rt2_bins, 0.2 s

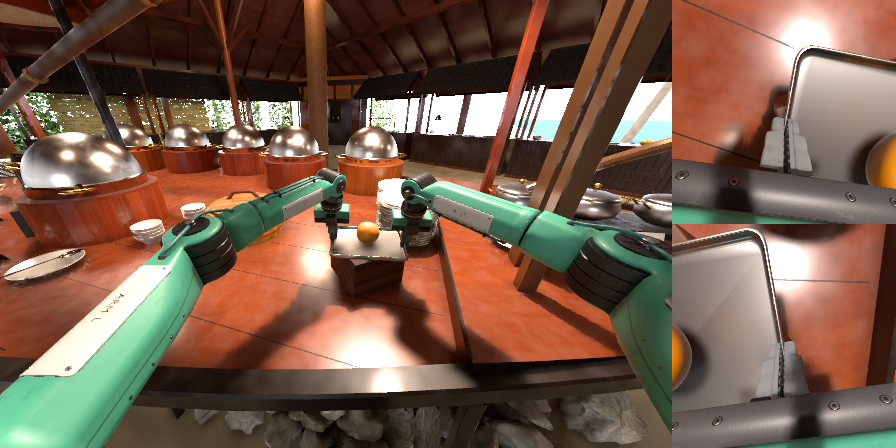R 798 -155 150, 26 1 -97, 0 -100 -1, 3. L 835 82 148, 25 0 -97, 0 -100 0, 3. Camera 150 8 521, 90 8 -43, 9 -100 0

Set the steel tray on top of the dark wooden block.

0 128 127 127 128 128 127 186 128 128 127 128 128 128 186
